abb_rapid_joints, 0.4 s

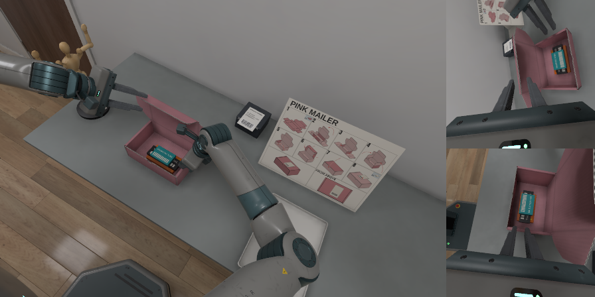R joints 56 28 -72 94 72 -71 -29, 598 -26 129, 1 41 -91, 100 -2 0, 22. L joints 67 54 -82 126 34 -57 -16, 637 167 285, 66 -35 -67, -71 2 -71, 35. Torso joints 827. Base. Camera 239 -290 918, 51 19 -84, 48 -87 10
T_ROB_R: MoveAbsJ [55.7,27.9,-71.9,94.3,71.5,-70.9,-29.5], vmax, fine, tool0;
T_ROB_R: g_MoveTo 21.8;
T_ROB_L: MoveAbsJ [66.6,53.9,-82.1,126.3,34.2,-56.7,-15.9], vmax, fine, tool0;
T_ROB_L: g_MoveTo 34.8;
Set_torso [826.6];
Set_base [0.0,0.0,0.0];

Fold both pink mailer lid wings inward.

T_ROB_R: MoveAbsJ [64.5,29.8,-68.9,93.1,79.1,-80.4,-31.4], vmax, fine, tool0;
T_ROB_R: g_MoveTo 38.5;
T_ROB_L: MoveAbsJ [77.2,55.4,-82.3,103.5,84.7,-63.8,-46.6], vmax, fine, tool0;
